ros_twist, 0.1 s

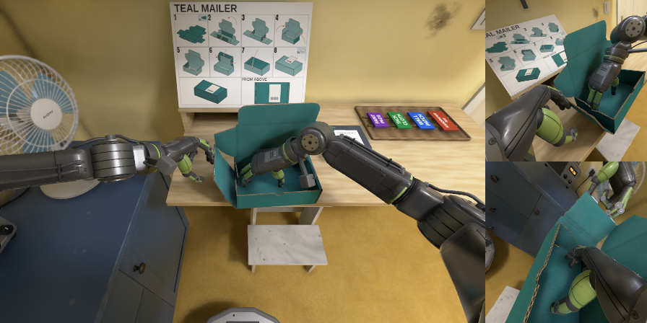R 482 -57 875, 9 0 -100, 10 99 1, 85, tips 14 -6 123, 25 102 124, 7 88 124, -10 40 66, -21 39 59. L 458 99 975, 9 -42 -91, -90 35 -25, 42, tips 15 -16 124, 23 -70 125, 6 -77 125, -10 -40 66, -21 -39 60. Base. Head 0 49. Camera 99 4 1409, 66 0 -75, 0 -100 0

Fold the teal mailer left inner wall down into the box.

right_twist: {linear: {x: 0.000, y: 0.000, z: 0.000}, angular: {x: 0.00, y: 0.00, z: 0.00}}
right_gripper: {position: 0.068}
right_thumb: {thumb_x: 0.001, thumb_y: 0.014, thumb_z: 0.000}
right_index: {index_x: 0.000, index_y: 0.000, index_z: 0.000}
right_middle: {middle_x: -0.002, middle_y: 0.018, middle_z: 0.000}
right_ring: {ring_x: 0.000, ring_y: 0.000, ring_z: 0.000}
right_little: {little_x: 0.000, little_y: 0.000, little_z: 0.000}
left_twist: {linear: {x: 0.007, y: 0.000, z: -0.011}, angular: {x: 0.13, y: -0.13, z: -0.57}}
left_gripper: {position: 0.045}
left_thumb: {thumb_x: 0.000, thumb_y: 0.000, thumb_z: 0.000}
left_index: {index_x: 0.000, index_y: 0.000, index_z: 0.000}
left_middle: {middle_x: 0.000, middle_y: 0.000, middle_z: 0.000}
left_ring: {ring_x: 0.000, ring_y: 0.000, ring_z: 0.000}
left_little: {little_x: 0.000, little_y: 0.000, little_z: 0.000}
cmd_vel: {linear: {x: 0.000, y: 0.000}, angular: {z: 0.00}}
head: {pan: 0.00, tilt: 0.00}
